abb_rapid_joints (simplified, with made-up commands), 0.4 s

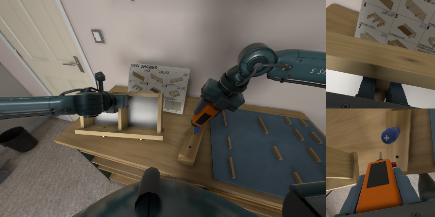R joints 115 62 -104 126 -75 72 84, 386 -178 263, 14 28 -95, -35 -88 -32, 42. L joints 98 49 -107 125 31 -62 86, 533 138 240, 82 -16 -55, -18 -98 1, 14. Torso joints 464. Base. Head -5 42. Camera 114 -7 549, 74 -7 -67, -9 -100 0
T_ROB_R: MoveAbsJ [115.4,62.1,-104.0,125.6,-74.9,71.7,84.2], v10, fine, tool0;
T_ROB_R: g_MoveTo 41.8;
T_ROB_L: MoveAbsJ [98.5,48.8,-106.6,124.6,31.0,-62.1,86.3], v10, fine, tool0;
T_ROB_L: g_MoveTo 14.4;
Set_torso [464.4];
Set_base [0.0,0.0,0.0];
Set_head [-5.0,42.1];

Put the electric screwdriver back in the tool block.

T_ROB_R: MoveAbsJ [117.3,51.2,-105.5,122.5,-70.9,81.0,98.8], v150, fine, tool0;
T_ROB_R: g_MoveTo 32.2;
T_ROB_L: MoveAbsJ [99.0,48.8,-106.4,124.9,32.2,-62.4,85.8], v20, fine, tool0;
T_ROB_L: g_MoveTo 0.4;
Set_head [-5.2,42.1];
